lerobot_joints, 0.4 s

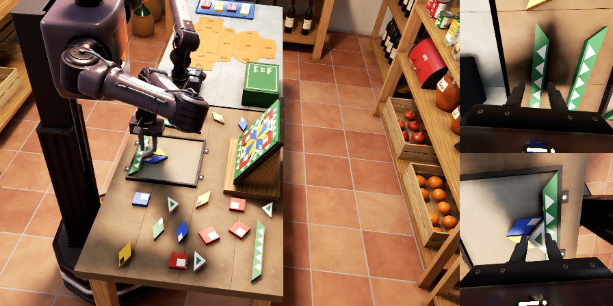R joints 79 17 -114 133 -77 -26 120, 204 -59 51, 0 0 -100, -100 8 0, 33. L joints 91 60 -123 132 -64 -21 -35, 293 224 44, 0 0 -100, -20 -98 0, 43. Torso joints 756. Base. Camera 421 -1185 1073, 5 74 -67, 100 0 7
{"right_j1.pos": 79.3, "right_j2.pos": 16.8, "right_j3.pos": -113.5, "right_j4.pos": 132.7, "right_j5.pos": -77.1, "right_j6.pos": -25.6, "right_j7.pos": 119.9, "right_grip.pos": 30, "left_j1.pos": 90.7, "left_j2.pos": 60.3, "left_j3.pos": -123.3, "left_j4.pos": 131.6, "left_j5.pos": -63.9, "left_j6.pos": -21.1, "left_j7.pos": -35.1, "left_grip.pos": 39, "t1.pos": 755.8, "forward.pos": 0.0, "left.pos": 0.0, "turn_left.pos": 0.0}

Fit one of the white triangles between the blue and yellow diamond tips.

{"right_j1.pos": 79.5, "right_j2.pos": 16.7, "right_j3.pos": -113.8, "right_j4.pos": 132.6, "right_j5.pos": -76.5, "right_j6.pos": -25.6, "right_j7.pos": 119.7, "right_grip.pos": 25, "left_j1.pos": 90.6, "left_j2.pos": 60.4, "left_j3.pos": -123.3, "left_j4.pos": 131.5, "left_j5.pos": -63.9, "left_j6.pos": -21.1, "left_j7.pos": -35.3, "left_grip.pos": 39, "t1.pos": 755.7, "forward.pos": 0.0, "left.pos": -0.1, "turn_left.pos": 0.0}
